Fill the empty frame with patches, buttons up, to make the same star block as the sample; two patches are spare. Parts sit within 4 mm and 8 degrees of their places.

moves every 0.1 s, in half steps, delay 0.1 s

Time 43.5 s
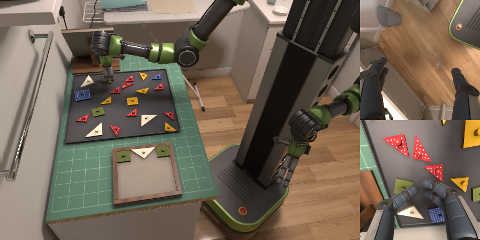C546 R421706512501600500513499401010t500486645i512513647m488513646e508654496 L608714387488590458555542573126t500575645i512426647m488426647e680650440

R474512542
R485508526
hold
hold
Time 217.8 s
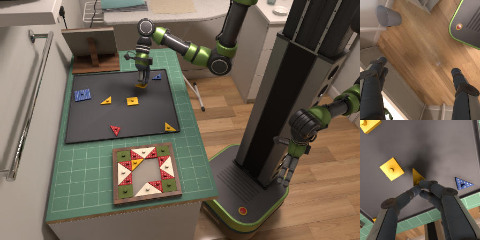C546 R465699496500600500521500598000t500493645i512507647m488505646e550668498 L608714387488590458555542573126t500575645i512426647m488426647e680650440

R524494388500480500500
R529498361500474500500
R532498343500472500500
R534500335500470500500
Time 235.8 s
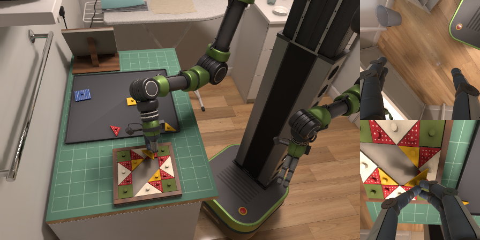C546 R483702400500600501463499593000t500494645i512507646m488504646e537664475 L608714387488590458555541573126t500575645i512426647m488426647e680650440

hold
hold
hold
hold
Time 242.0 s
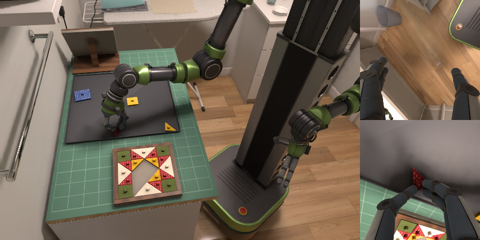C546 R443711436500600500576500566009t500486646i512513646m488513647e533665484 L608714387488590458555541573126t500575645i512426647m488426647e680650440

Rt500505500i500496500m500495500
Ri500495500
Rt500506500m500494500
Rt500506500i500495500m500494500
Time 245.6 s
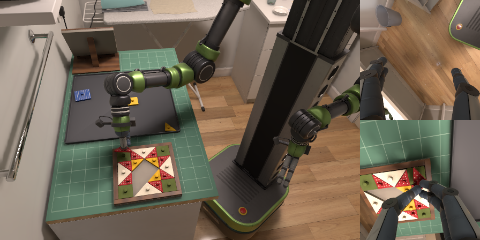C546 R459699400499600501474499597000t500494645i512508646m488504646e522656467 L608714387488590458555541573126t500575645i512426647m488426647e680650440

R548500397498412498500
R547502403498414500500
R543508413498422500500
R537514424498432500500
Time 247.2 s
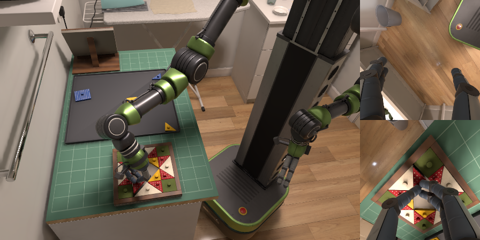C546 R472706372500600500411500546000t500494645i512508646m488504646e513639444 L608714387488590458555541573126t500575645i512426647m488426647e680650440

R500518498
R499514496
R499510496
R498506498i500496499
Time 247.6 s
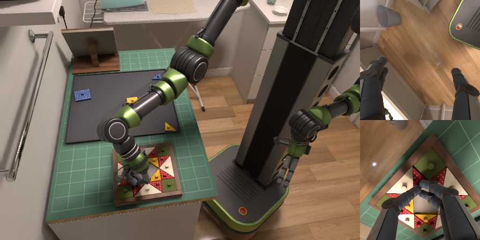C546 R471708371500600500411500547000t500494645i512508646m488504646e512637443 L608714387488590458555541573126t500575645i512426647m488426647e680650440

Rt500501499i500498499m500501500
Rt500496500i500502500m500505500
Rt500492500i500505500m500508500
Rm500508500
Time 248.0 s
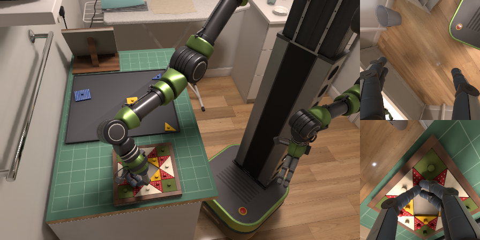C546 R471709371500600500412500547000t500491645i512509646m488507646e512637443 L608714387488590458555541573126t500575645i512426647m488426647e680650440

hold
hold
hold
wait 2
R502488500
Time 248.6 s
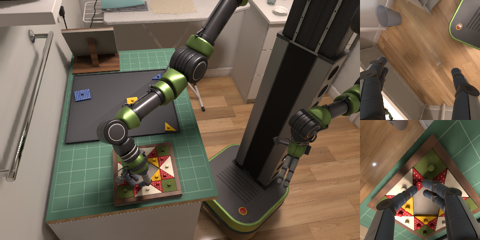C546 R471709371500600500412500547010t500486645i512513647m488513646e512637443 L608714387488590458555541573126t500575645i512426647m488426647e680650440

R502476502
R504462509500502500500
R508456522500506500500
R518456546500512500500
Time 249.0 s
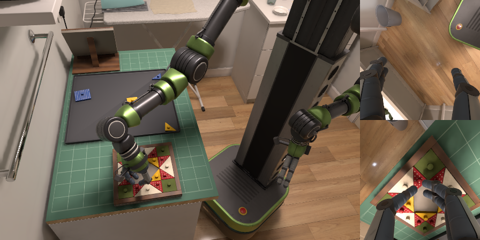C546 R472704372500600500412500547010t500486645i512513647m488513646e513639445 L608715387488590458555541573126t500575645i512426647m488426647e680650440

R527462572500518500500
R539470605500526500500
R548480630500534500500
R555490647500538498500
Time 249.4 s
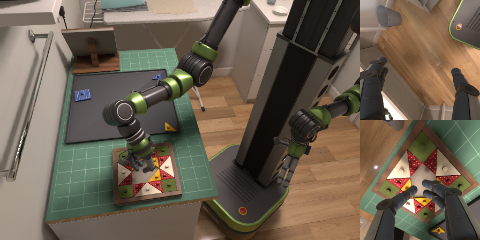C546 R476699385500600499418500558010t500486645i512513647m488513646e522652458 L608714387488590458555541573126t500575645i512426647m488426647e680650440

R559498656502542498500
R561508658502544498500
R561518658502546498500
R558526654500546500500
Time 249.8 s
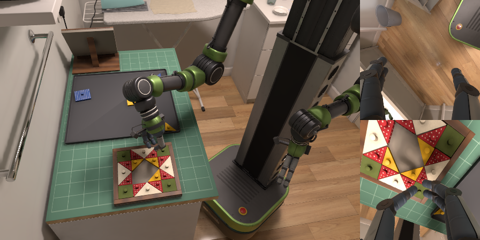C546 R485700410500600499434500575010t500486645i512513647m488513646e538665478 L608714387488590458555541573126t500575645i512426647m488426647e680650440

R555532647500546500500
R551530634502544500500
R545528617502540498500
R535524592502532500500
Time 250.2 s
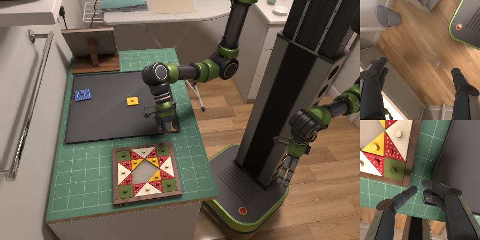C546 R494705432500600499454501589010t500486645i512513647m488513646e555669494 L608714387488590458555542573126t500575645i512426647m488426647e680650440

R527522570502524500500
R518516546502516500500
R511510527500510500500
R506506513
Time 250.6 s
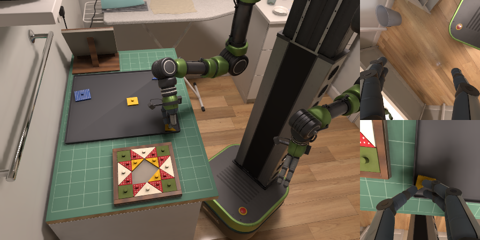C546 R497708441500600500465500594010t500486645i512513647m488513646e564669499 L608714387488590458555542573126t500575645i512426647m488426647e680650440

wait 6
R500500500
hold
hold
R500508500
R502514500
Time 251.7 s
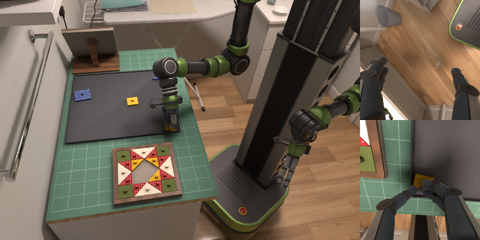C546 R497708442500600500465500594010t500486645i512513647m488513646e565669500 L608714387488590458555542573126t500575645i512426647m488426647e680650440

R502518500
R502514500
R502510500
hold
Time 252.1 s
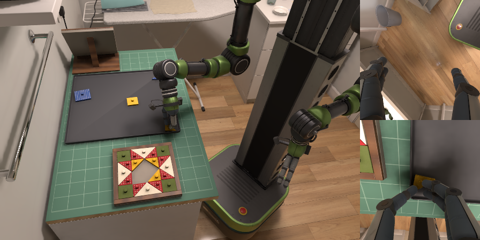C546 R497711441500600500465500594010t500486645i512513647m488513646e565669500 L608714387488590458555542573126t500575645i512426647m488426647e680650440

hold
Rt500503500i500496500m500497500
Rt500504500i500495500m500496500
Rt500504500i500495500
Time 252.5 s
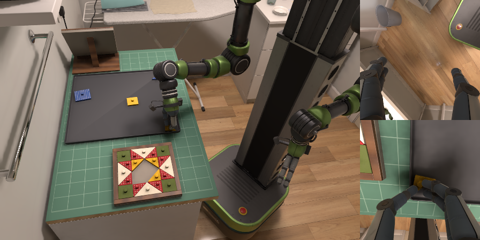C546 R497711441500600500465500594006t500488645i512510647m488511646e566669500 L608714387488590458555542573126t500575645i512426647m488426647e680650440

Rt500504501i500495500m500496501
Rt500504500i500495499m500496500
Rt500505500i500499499m500496500
Rt500502499i500497499m500499499
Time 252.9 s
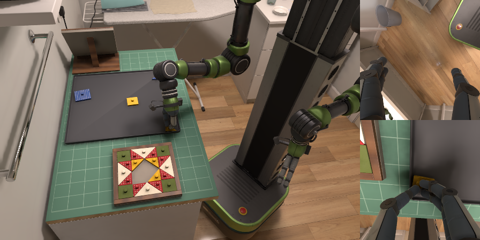C546 R497711441500600500465500594000t500492646i512507647m488507647e566669500 L608714387488590458555542573126t500575645i512426647m488426647e680650440

Rt500504498i500496499m500498499
Ri500496499
Rt500504498i500495498m500498499
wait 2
R500492500
R500482500
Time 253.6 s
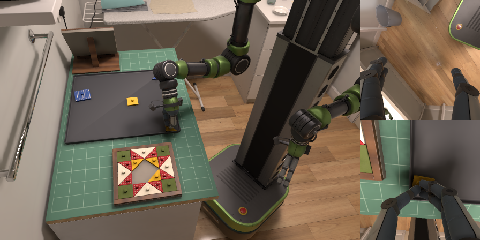C546 R497711441500600500465500594000t500493645i512507647m488505645e566669500 L608714387488590458555542573126t500575645i512426647m488426647e680650440

R500466500
R500452500
R502450500
R500456500
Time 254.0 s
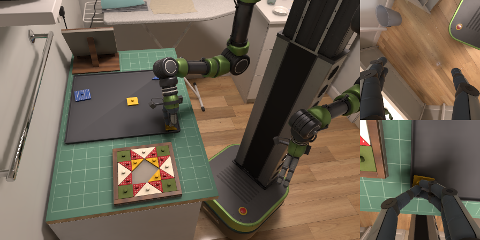C546 R497706441500600499465500594000t500493645i512507647m488505645e565669499 L608714387488590458555542573126t500575645i512426647m488426647e680650440

R502470502
hold
hold
R500498500
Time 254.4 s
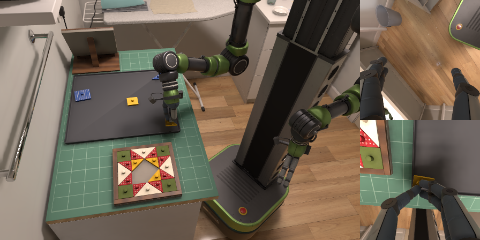C546 R498701442500600500465500594000t500493645i512507647m488505645e564669499 L608714387488590458555542573126t500575645i512426647m488426647e680650440

hold
hold
R498490491
R492484478500498500500
R481482451500496500500
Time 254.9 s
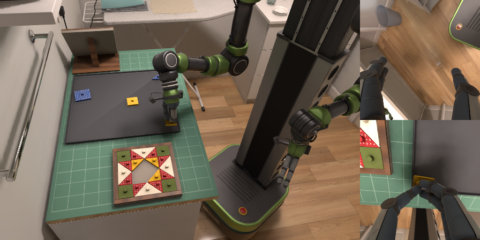C546 R497701441500600500465500594000t500493645i512507647m488505645e563669498 L608714387488590458555542573126t500575645i512426647m488426647e680650440

R468490425500492500500
R452496389500490500500
R443498363500490500500
R435498343500490500500
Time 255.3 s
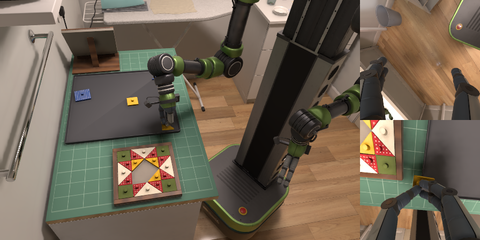C546 R492699429500600500462500592000t500493645i512507647m488505645e550668490 L608714387488590458555542573126t500575645i512426647m488426647e680650440

R434498336500492500500
R434500336498494500500
R437502343498494502500
R442508356
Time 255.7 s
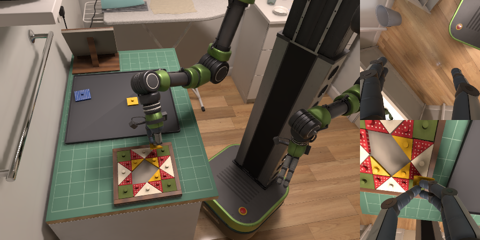C546 R481699403501600501458500591000t500493645i512507647m488505645e534662473 L608714387488590458555541573126t500575645i512426647m488426647e680650440

R449514376
R460518401
R471516427
R480514453
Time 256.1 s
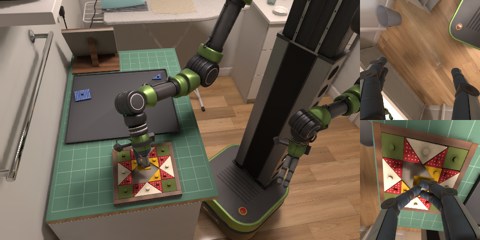C546 R473702383500600501456500590000t500493645i512507647m488505645e524654460 L608715387488590458555541573126t500575645i512426647m488426647e680650440

R489510473
hold
hold
R500500500
